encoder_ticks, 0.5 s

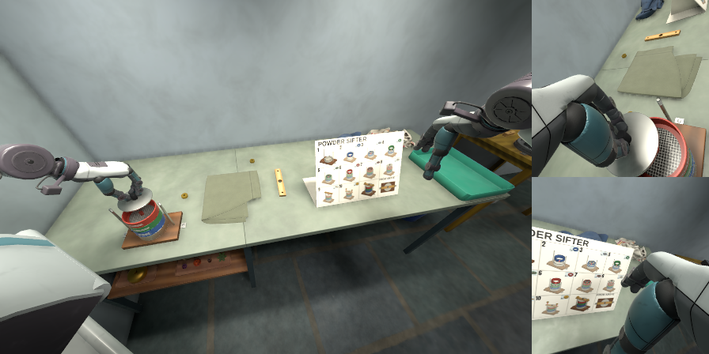R joints 86 49 -52 110 -128 89 -132, 751 -225 340, 0 0 -100, 100 0 0, 119, tips 21 -14 152, 30 130 154, 6 130 155. L joints 91 124 -94 123 101 -31 -21, 343 631 192, 1 0 -100, -98 18 -1, 6, tips 20 -45 153, 30 -76 155, 6 -65 153. Torso joints 501. Base. Head 25 45. Camera 176 34 672, 65 30 -70, 42 -91 0
3025,2606,1462,3299,592,3066,543,119,21,-14,152,30,130,154,6,130,155,3085,3462,975,3447,3201,1697,1812,6,20,-45,153,30,-76,155,6,-65,153,501,0,0,2048,2328,2555

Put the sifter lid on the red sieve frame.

3026,2606,1462,3300,592,3066,543,119,21,-14,152,30,130,154,6,130,155,3064,3495,971,3501,3151,1720,1874,0,24,-54,150,29,-67,152,6,-65,152,500,0,0,2048,2327,2555
